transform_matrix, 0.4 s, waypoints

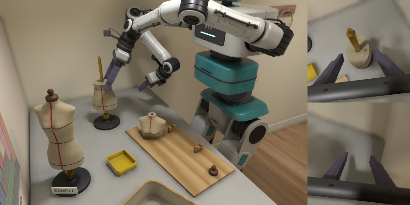R 318 -273 78, 21 -72 -66, -96 -28 0, 64. L 558 -129 199, 48 -10 -87, -22 -97 -1, 89. Base. Camera 748 808 604, -36 -81 -47, -91 41 -1
right matrix: 0.187 -0.960 0.208 0.318 -0.638 -0.280 -0.718 -0.273 0.747 0.001 -0.664 0.078; gripper: 0.064
left matrix: 0.846 -0.223 0.484 0.558 -0.198 -0.975 -0.104 -0.129 0.495 -0.008 -0.869 0.199; gripper: 0.089
base: 0.000 0.000 0.000

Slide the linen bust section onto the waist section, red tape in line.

left matrix: 0.833 -0.315 0.455 0.507 -0.279 -0.949 -0.145 -0.096 0.478 -0.006 -0.878 0.234; gripper: 0.096
